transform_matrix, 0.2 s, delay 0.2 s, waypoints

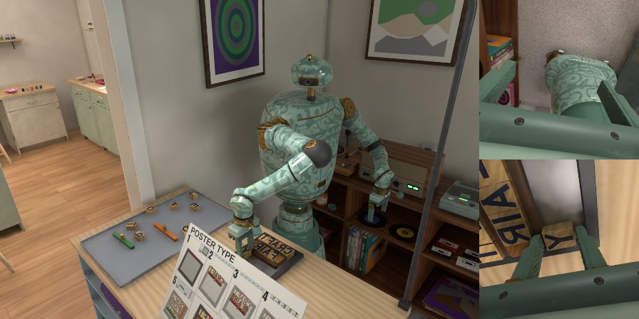R 215 -527 896, 0 0 -100, 7 -100 0, 44. L 331 207 762, 0 0 -100, 0 -100 0, 110. Base. Camera 962 -1146 1711, -70 57 -42, 65 76 -4
right matrix: 0.998 0.065 -0.004 0.215 0.065 -0.998 0.003 -0.527 -0.004 -0.003 -1.000 0.896; gripper: 0.044
left matrix: 1.000 0.000 -0.001 0.331 0.000 -1.000 0.000 0.207 -0.001 0.000 -1.000 0.762; gripper: 0.110
base: 0.000 0.000 0.000

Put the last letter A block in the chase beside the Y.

right matrix: 0.998 0.065 -0.003 0.180 0.065 -0.998 0.003 -0.529 -0.003 -0.003 -1.000 0.924; gripper: 0.053
left matrix: 1.000 0.000 -0.001 0.331 0.000 -1.000 0.000 0.207 -0.001 0.000 -1.000 0.763
